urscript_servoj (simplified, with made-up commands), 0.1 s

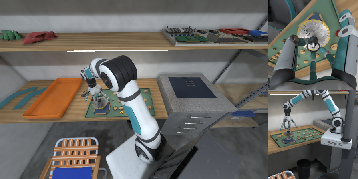R joints -10 24 97 0 59 45, 597 94 175, -1 -1 -100, 82 -57 0, 39, tips 0 -27 147, 98 -32 140, 17 22 147, -16 22 147, -98 -32 140. Torso joints 632. Base. Camera 8 139 781, 57 -42 -71, -59 -81 0
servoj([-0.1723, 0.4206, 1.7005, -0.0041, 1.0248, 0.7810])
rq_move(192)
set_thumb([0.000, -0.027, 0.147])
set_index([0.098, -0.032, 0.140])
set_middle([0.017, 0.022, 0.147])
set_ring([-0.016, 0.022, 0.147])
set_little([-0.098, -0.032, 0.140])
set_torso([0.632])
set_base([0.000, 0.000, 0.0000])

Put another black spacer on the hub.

servoj([-0.1717, 0.4418, 1.7164, -0.0016, 0.9832, 0.7792])
rq_move(215)
set_thumb([0.000, -0.023, 0.145])
set_index([0.099, -0.032, 0.140])
set_middle([0.014, 0.019, 0.145])
set_ring([-0.014, 0.020, 0.146])
set_little([-0.099, -0.032, 0.140])
set_base([0.000, 0.000, -0.0004])
